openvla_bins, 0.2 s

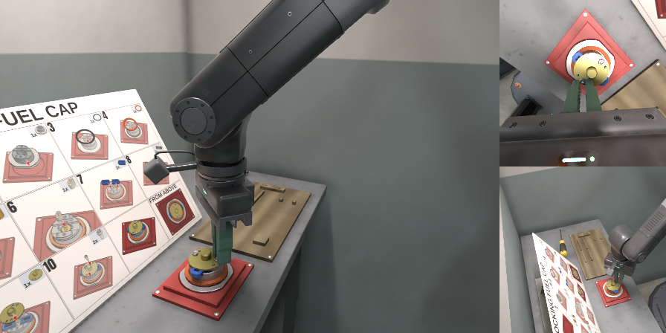R -42 131 482, -3 94 35, -41 -33 85, 8. Base. Camera 344, 2 -93 -35

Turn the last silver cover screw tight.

128 128 127 128 153 137 15 128 128 128
